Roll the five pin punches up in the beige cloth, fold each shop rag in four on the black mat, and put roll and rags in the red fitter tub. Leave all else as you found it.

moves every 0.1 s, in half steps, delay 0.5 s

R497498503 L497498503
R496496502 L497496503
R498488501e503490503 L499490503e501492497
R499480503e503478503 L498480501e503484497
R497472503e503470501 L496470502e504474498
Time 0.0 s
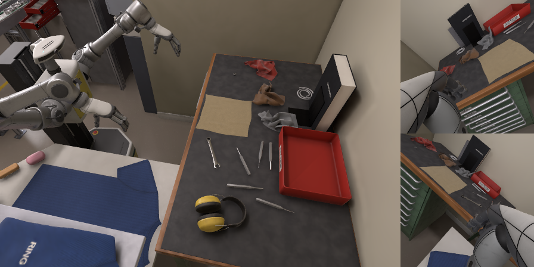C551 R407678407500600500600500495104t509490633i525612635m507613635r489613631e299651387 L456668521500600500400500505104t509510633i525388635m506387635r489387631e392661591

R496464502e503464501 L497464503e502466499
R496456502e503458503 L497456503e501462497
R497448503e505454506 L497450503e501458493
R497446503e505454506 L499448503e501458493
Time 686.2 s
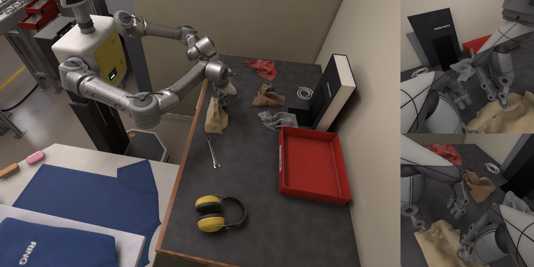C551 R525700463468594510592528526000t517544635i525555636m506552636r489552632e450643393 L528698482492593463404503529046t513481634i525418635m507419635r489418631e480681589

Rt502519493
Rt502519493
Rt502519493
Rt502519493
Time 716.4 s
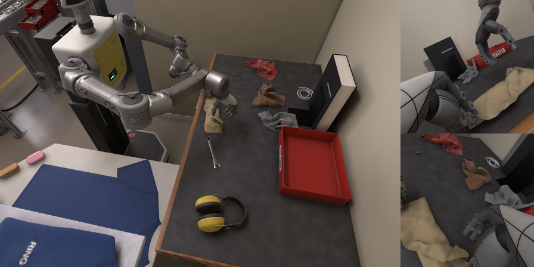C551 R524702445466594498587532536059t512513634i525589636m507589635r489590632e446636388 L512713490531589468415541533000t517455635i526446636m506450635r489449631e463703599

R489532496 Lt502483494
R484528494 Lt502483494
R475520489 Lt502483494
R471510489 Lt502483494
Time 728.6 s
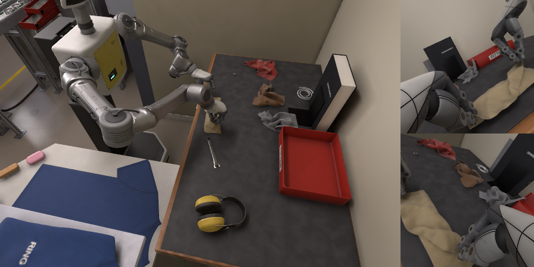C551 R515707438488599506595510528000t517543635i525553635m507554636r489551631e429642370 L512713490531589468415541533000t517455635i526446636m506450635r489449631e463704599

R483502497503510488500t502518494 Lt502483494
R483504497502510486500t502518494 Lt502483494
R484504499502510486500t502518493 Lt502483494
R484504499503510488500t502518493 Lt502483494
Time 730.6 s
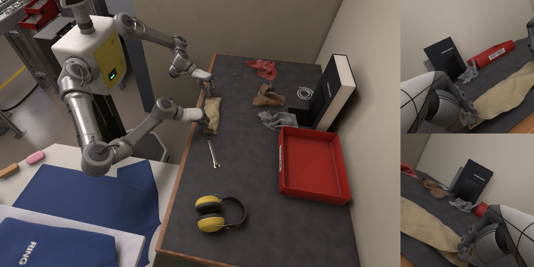C551 R503712436539591510592461497000t517542635i525552635m507553636r489551631e407671360 L512713490531589468415541533000t517455635i526446636m506450635r489449631e463703599

Rt502519494 Lt502483494
Rt502518493 Lt502483494
Rt502518493 Lt502483494
Rt502518493 Lt502483494
Rt502518493 Lt502483494
Rt502519494 Lt502483494
Rt502519494 Lt502483494
Rt502519494 Lt502483494
Rt502518493 Lt502483494
Rt502518493 Lt502483494
Rt502518493 Lt502483494
Rt502518493 Lt502483494
Rt502518493 Lt502483494
Rt502518494 Lt502483494
Rt502519494 Lt502483494
Rt502519494 Lt502483494
Rt502519494 Lt502483494
R496500502501502497500t502518493 L496500502t502483494
R496504502t502518493 L496502502499498498500t502483494
R495506502500500496500t502518493 L494504501500498496500t502483494
R493506503499500494500t502518493 L494506501502500495500t502483494
R490508502499500494500t502518494 L494508501504500494500t502483494
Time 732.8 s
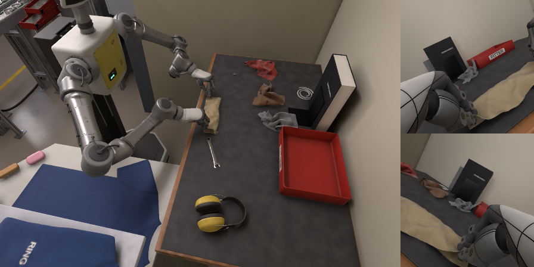C551 R503712436539591510592461497000t517542635i525552635m507553636r489551631e407670360 L512713490531589468415541533000t517455635i526446636m506450635r489449631e463703599

R491508504501500493500t502518494 L492508502t502483494
R493510503500502491500t502519494 L492508502502500495500t502483494
R492508502498502492500t502519493 L494508501502500495500t502483494
R492506502500500496500t502518493 L494506501503500497500t502483494
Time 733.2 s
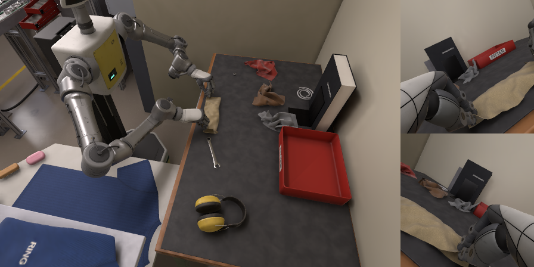C551 R503713436542590510591459496000t517542635i525552635m507553636r489551631e406673360 L512713490533589468416543532000t517455635i526446636m506450635r489449631e462705599

R496504502500500496500t502518493 L496502500503500497500t502483494
R498502501t502518493 L496500502t502483494
R498500501t502519494 Lt502483494
Rt502519494 Lt502483494
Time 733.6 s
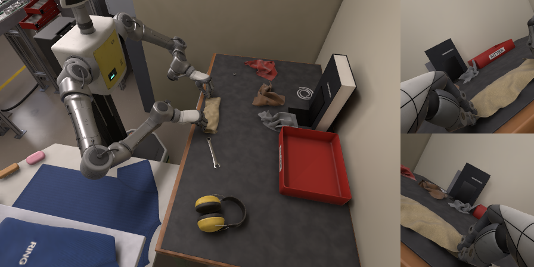C551 R502715436547588510588454496000t517542635i525552635m507553636r489551631e403678360 L511716490537588470417546533000t517455635i526446636m506450635r489449631e461707598

Rt502519494 Lt502483494
Rt502518493 Lt502483494
Rt502518493 Lt502483494
Rt502518493 Lt502483494
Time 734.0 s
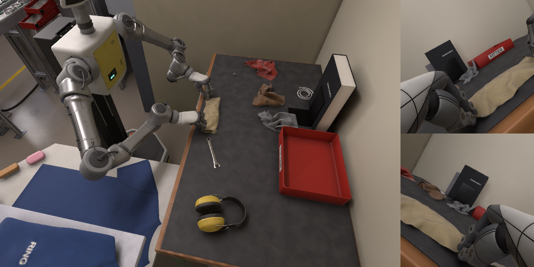C551 R501716436549587510587451496000t517542635i525552635m507553636r489551631e402680361 L510716490538588472418546534000t517455635i526446636m506450635r489449631e461707598

R496498502t502517494i498492497m500496498r500501500 Lt502484494i497510496m500503498r500499500
R495498502t501508497i499500499m500502499r500507501 L494498501t500493497i499501499m501495500r500493500
R490496502t499497499i500511501m500511500r500513500 L490498502t499506499i500491500m501488501r500487500e503498501
R490496502t499491499i500514501m500515500r500519502 L490496502t498513499i499487500m501484500r500484500e501498502
R490496502t498490499i500516500r500512500 L490496502t498514499i499485500m500487500r500489500e501500502
R491496504t499492500 L490496502t498509500i499491500m500492500r500493500
R491498504i500504499 L493498503i499497499
Rr500500499 L495498502r500499500
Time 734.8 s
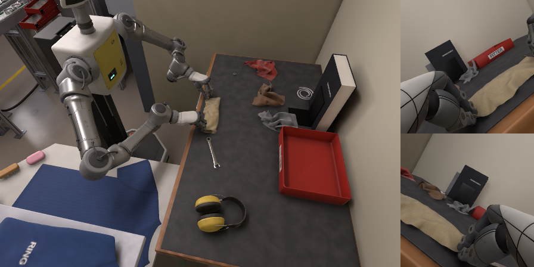C551 R501716436549587510587451496000t517541635i525553635m507555635r489555632e402680360 L509716490538588472418546534000t518455635i526445636m506447635r489445631e461707598

Ri500499500 L496498502t500499500i500501500
Rt500501500
hold
R498498501
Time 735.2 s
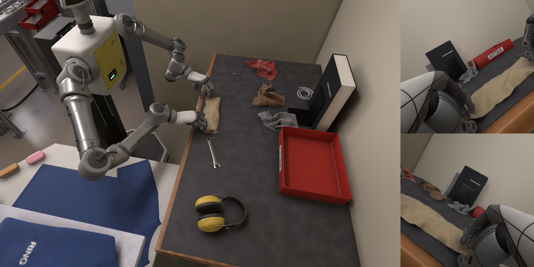C551 R499716437549587510587451496020t516532634i525570636m507568636r489569632e401680360 L508716490538588472418546534020t516468634i525430636m507432635r489431631e460707599

hold
R496494502 L496494502
R495486502 L493484503
R491476500 L493472503
R489464496501500502500e500470491 L496462502500498504500
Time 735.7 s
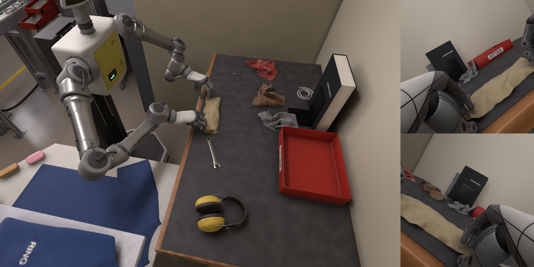C551 R498716437549587510587451496020t516533634i525569636m507569636r489569631e401680360 L508716491538588472418546534020t516467634i525431635m507431636r489431631e460707599

R495458489502500504500t500497500i500503500m500503500r500503500e504454489 L501458502502498508500t499503500i500497500m500497500r500497500
R503462483502498510500t499494500i500506500m500506500r500506500 L508464498502496514500t499506500i500494500m500493500r500494500
R509466476503496516500t498491500i500509500m500509500r500509500 L513470499505494520500t498509500i500491500m500490500r500490500
R511464471504498518500t498489500i500511500m500511500r500511500 L516470497506494522500t498511500i500489500m500489500r500489500
R512462468504498518500t498490500i500509500m500510500r500509500 L518468496506494522500t498511500i500489500m500489500r500489500e538456478
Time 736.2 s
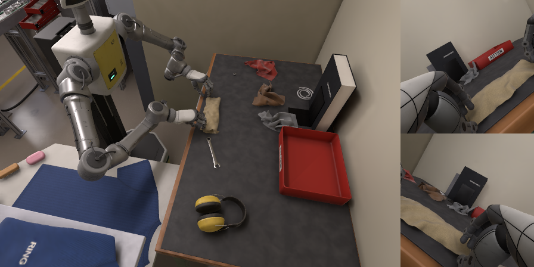C551 R497713436549587510587452496020t516533634i525569636m507569636r489569631e401676359 L507712491538588472418546534020t516467634i525431635m507431636r489431631e463705598

R512462468504498518500r500506500 L518468496504494523500t498512500i500489500m500489500r500489500
R512462468504498518500 L519466498503494521500t498511500i500489500m500489500r500489500
R512462468503498516500t500499500 L519468498505496520500t499509500i500491500m500491500r500491500
R513466470503498516500 L517470499505496520500m500495500
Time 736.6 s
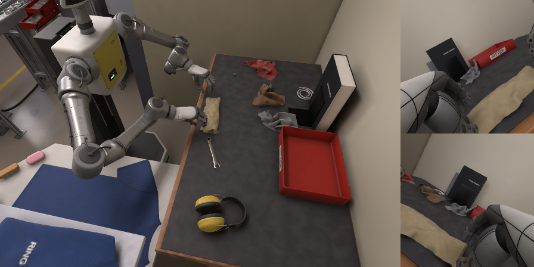C551 R498705432541591512591460496034t515526634i525576636m507576636r489576631e401663356 L509705491528593475412535532034t514474634i525424635m507423636r489423631e469698594

R510472478501498513500 L513476499503496516500
R505480487502498508500 L507484501502496510500
R500488496
L498496501
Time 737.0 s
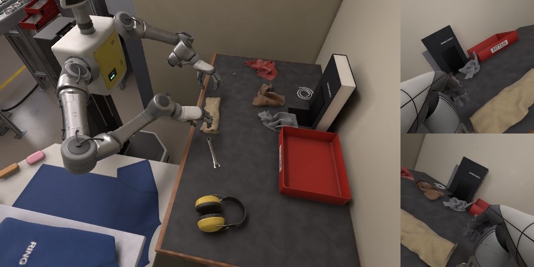C551 R501698425528595516596473496050t513518634i525583636m507584636r489584631e399649354 L512699490513597479406519529062t512488634i525410636m507410636r489409631e476690589

R498498501
hold
L499498503
hold
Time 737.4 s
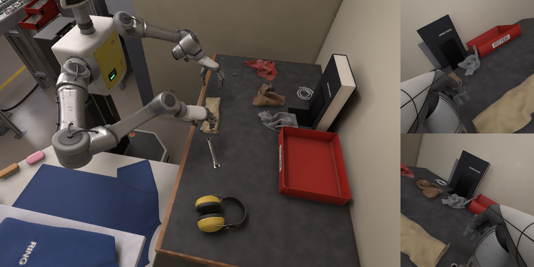C551 R503693420519596518598481498050t513518634i525583636m507584636r489584631e399643354 L515695489503598481404508527068t512491634i525407636m507407636r489406631e479686586

L500498504
hold
hold
hold
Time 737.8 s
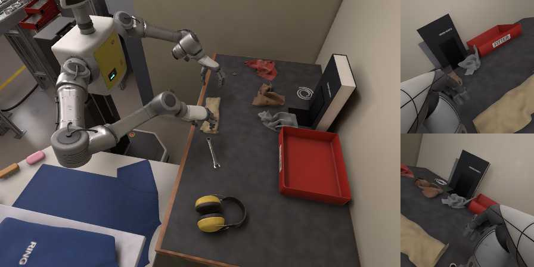C551 R503693420519596518598481497050t513518634i525583636m507584636r489584631e399643354 L515695489503598481404508526069t512491634i525407636m507407636r489406631e479686586

L498502490t500503500i500497500m500497500r500497500
L496506473503498501500t499506500i500494500m500494500r500494500
L495510456507496501500t499509500i500491500m500491500r500491500
L496512443510496502500t498511500i500489500m500489500r500489500
L496516438510494502500m500491500
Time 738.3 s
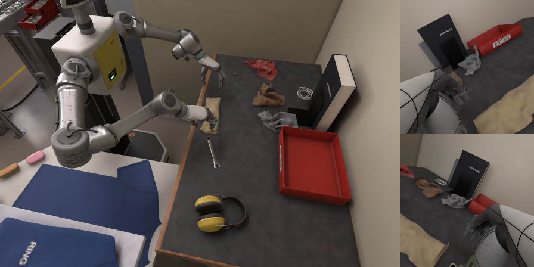C551 R503693420519596518598481498050t513518634i525583636m507584636r489584631e399643354 L515695489503598481404508526069t512491634i525407636m507407636r489406631e479686586

L496514438509494500500
L496514438509494500500i500499500e511486429
L495514441510494502500
L495514441508494503500
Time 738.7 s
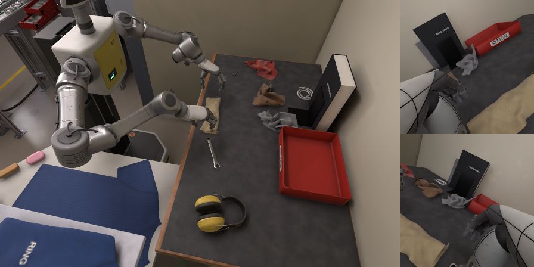C551 R503693420519596518598481497050t513518634i525583636m507584636r489584631e399643354 L515697481502599486403506525087t510500634i525397636m507398636r489397632e482685575

L495518441507496501500
L497526444509496500500
L497536455507496501500
L496546473
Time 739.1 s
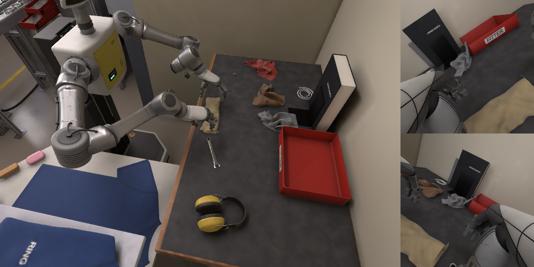C551 R503693420519596518598481497050t513518634i525583636m507584636r489584631e399643354 L514701467501600493402502520096t509505634i525392636m507392636r489392632e484683559

L498554490
L498548501499500498500
L499534503e495512504
L496518502
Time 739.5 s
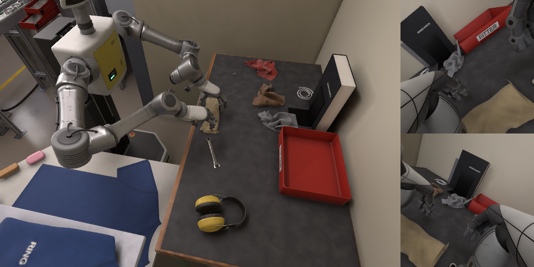C551 R503693420519596518598481497050t513518634i525583636m507584636r489584631e399643354 L514707455499600500401499517096t509505634i525392636m507392636r489392632e483683545

hold
L499498503
hold
hold
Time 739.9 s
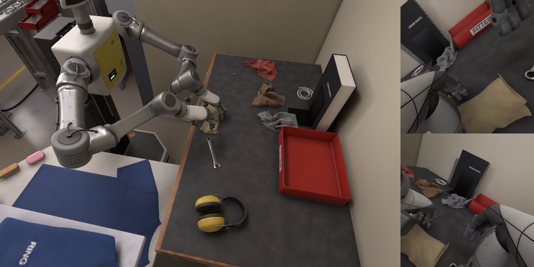C551 R503693420519596518598481498050t513518634i525583636m507584636r489584631e399643354 L514717453500600500401500517096t509505634i525392636m507392636r489392632e481687544

hold
R500496500 Lt500499500i500503500m500503500r500503500
R502494495 Lt501495500i500506500m500506500r500506500
R506492489499498503500 Lt501492500i500509500m500509500r500510500
R509490485 L499498503t502491500i500510500m500511500r500511500
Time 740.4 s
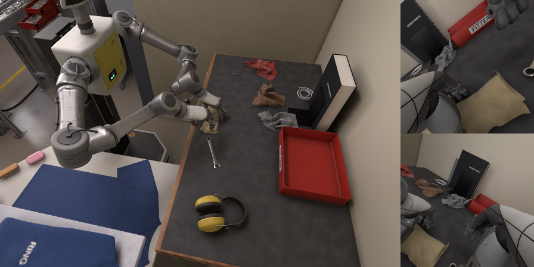C551 R503693420519596518598481497050t513518634i525583636m507584636r489584631e399643354 L514718453500600500401500517096t509505634i525392636m507392636r489392632e481687545

R509490485 L501498502t501491500i500511500m500511500r500511500
R509490485501498502500 Lt501491500i500511500m500511500r500511500
R508490483499498503500 Lt501491500i500511500m500511500r500511500
R508490483499498503500 L499498503t501492500i500511500m500512500r500511500
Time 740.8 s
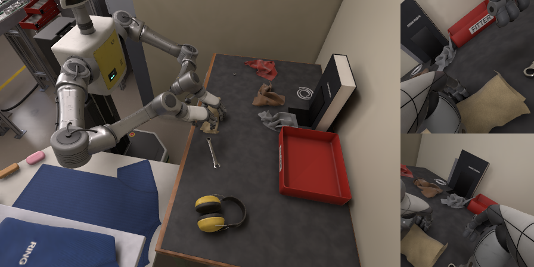C551 R503692418518597518598482498050t513518634i525583636m507584636r489584631e399642354 L514718453500600500401500517086t510500634i525399636m507398636r489398631e481687545

R509490485 Lt501491500i500511500m500512500r500511500
R509490485 L499498503t502491500i500505500m500506500r500505500
R508492483499498503500 Lt502490500i500506500m500506500r500504500
R509492485 L501498502t500497499i500503499m500503499r500505500
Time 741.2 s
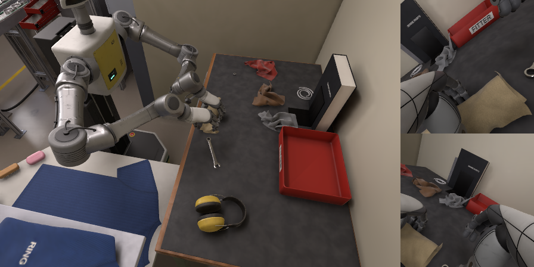C551 R506691414517597518599483499050t513518634i525583636m507584636r489584631e399639354 L514718453500600500401500517062t512489634i525411636m507411636r489412632e481687545

R510490484499498503500 Lt500491498i500507498m500506498r500506500
R509490485e506486504 Lt501484498i499511498m499508498r500507500
R508490483 L499500503t501483498
R508488483499498503500 L499500503t501483498
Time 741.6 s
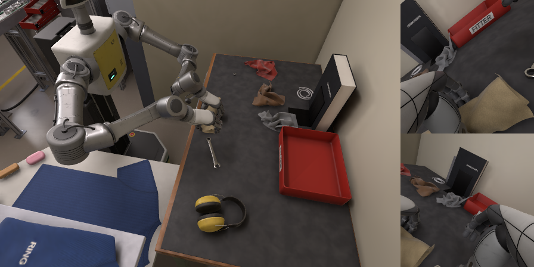C551 R508689410515597518599485501050t513518634i525583636m507584636r489584631e399637354 L514718453500600500401500517051t513486635i525419636m507419636r489421632e481687545

R509490485 Lt501486499i500507499m500504499
R510490484501498502500 L501502502t501487499
R510492484 Lt501486499m500504499r500504499
R509490485499498503500 Lt501484499i499507499m500504499r500504499
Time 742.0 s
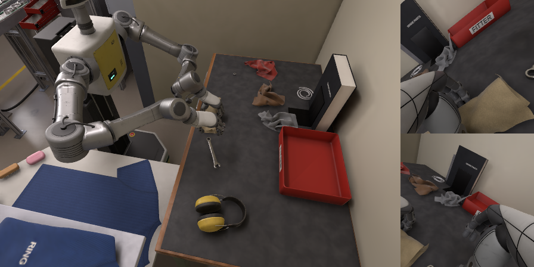C551 R510688406513597518599486502050t513518634i525583636m507584636r489584631e399635355 L515718453500600500401500517049t512487634i525422635m506422636r489424632e481687545

R508492488 Lt501483498i499508499
R506494493 Lt502482498m500505499
R501496497 Lt502481498i499509498r500504499
L499502503t502481498
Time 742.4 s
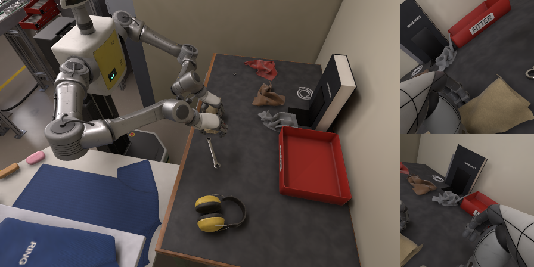C551 R512686402511598519599488504050t513518634i525583636m507584636r489584631e400633355 L515718453500600500401500517048t512487634i525423635m506423635r489425632e481687544

Lt502481498r500504499
Lt502481498
Lt501486499i500506499m500503499
Lt501488499i500505499
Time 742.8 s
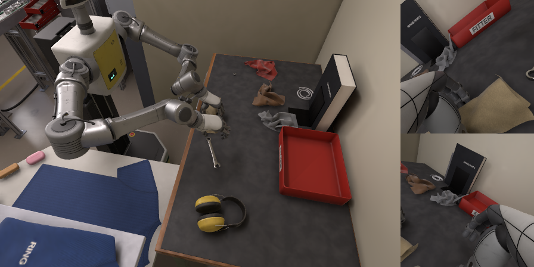C551 R514685400510598519599489504050t513518634i525583636m507584636r489584631e401632356 L515718453500600500401500517047t512487634i525424636m506424635r489425632e481687544

L499504503t501488499
Lt501487499
Lt501485499i499506499
Lt501484498m500503499
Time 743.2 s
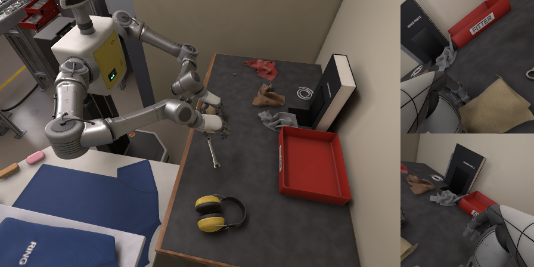C551 R514685400510598518599489504050t513518634i525583636m507584636r489584631e401632356 L515717453500600500401500517047t512487634i525424635m506424635r489426632e481687544

Lt502483498i499507499m500504499
Lt502481498i500508498
L499502503500502500500t502480498i500509498
L499502503500506500500t501483498i500507498
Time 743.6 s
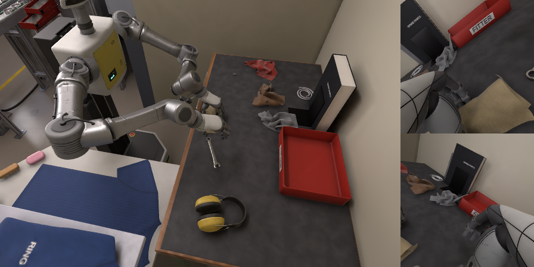C551 R514685400510598518599489504050t513518634i525583636m507584636r489584631e401632356 L515718453500600500401500517048t512488634i525424635m506424635r489426632e481687544

L497502503500510500500t501485499i499506499m500503500
L497502503500512500500t501484499
L497502503500516500500t501483498i499507499
L497502503500520500500t502482498i500508499m500504499
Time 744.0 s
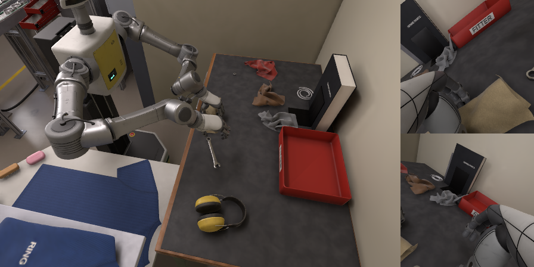C551 R513685400510598518599489504050t513518634i525583636m507584636r489584631e401632356 L515717453500600500401500517047t512487634i525424635m507424635r489426632e481687544

L496502502498522501500t502481498i500509499
L496504502498522501500t502481498m500505499r500503500
L496506502500522500500t502482498i499510498
L496504502500522500500t501482498i499510498m500506499r500504500
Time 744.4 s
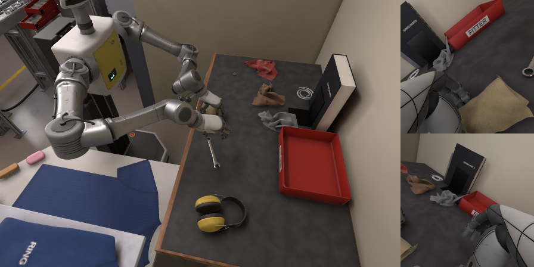C551 R514685400510598518599489504050t513518634i525583636m507584636r489584631e401632356 L515717453500600500403500526046t512487634i524424635m507424635r489427632e482686547

L497506503500520500500t501489499i499507498m500504499
L497506503498520501500t501491499i500506499m500503499r500503499
L496506502498522501500t501490499
R499498503 L496506502500522500500t501490499e503494516
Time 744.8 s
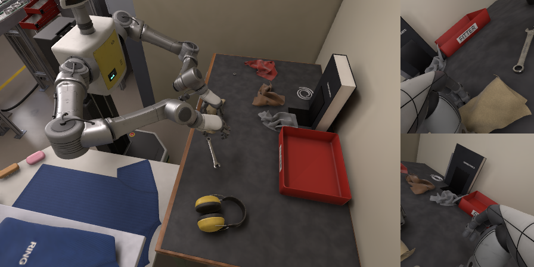C551 R513685400510598518599489504050t513518634i525583636m507584636r489584631e401632356 L514717453500600500409500541041t513483634i525425636m507425635r489428632e483685550

L496506502500522500500t501490499
L496506502500522500500t501490499i499506499
L498506501498522501500t501490499
L498506501498522501500t501490499
